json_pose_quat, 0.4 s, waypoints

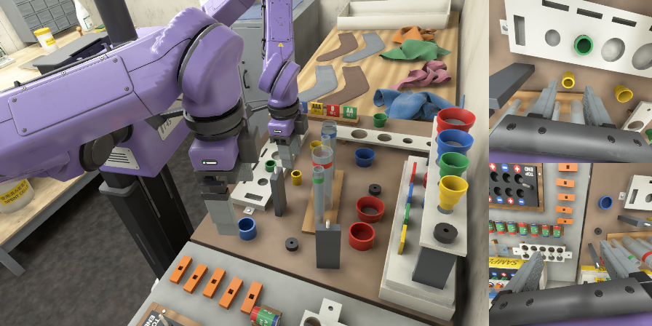R 412 -314 257, 0 0 -100, -13 99 0, 94. L 413 -4 84, 6 0 -100, 13 99 1, 44. Base. Camera 578 -599 583, -35 70 -63, 93 32 -16
{"right": {"position": [0.412, -0.314, 0.257], "rotation": [0.000, 0.064, -0.998, 0.002], "gripper": 0.094}, "left": {"position": [0.413, -0.004, 0.084], "rotation": [0.028, 0.067, 0.997, 0.001], "gripper": 0.044}, "base": [0.000, 0.000, 0.000]}

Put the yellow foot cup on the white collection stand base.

{"left": {"position": [0.423, -0.008, 0.028], "rotation": [0.000, 0.071, 0.997, 0.000]}}
